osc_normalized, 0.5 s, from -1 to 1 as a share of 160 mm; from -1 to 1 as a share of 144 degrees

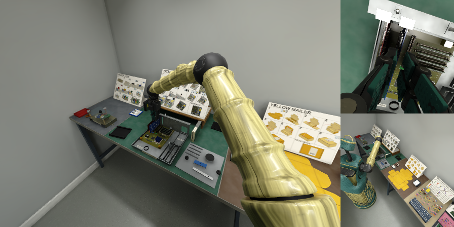R 933 -39 136, 0 0 -100, -63 -77 0, 13. Base. Head -10 35. Camera 137 -16 727, 81 -14 -58, -17 -98 0

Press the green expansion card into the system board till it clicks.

[-0.002, 0.001, 0.200, 0.000, 0.000, 0.000, 0.77, 0.000, 0.000, 0.000, 0.000, 0.000]
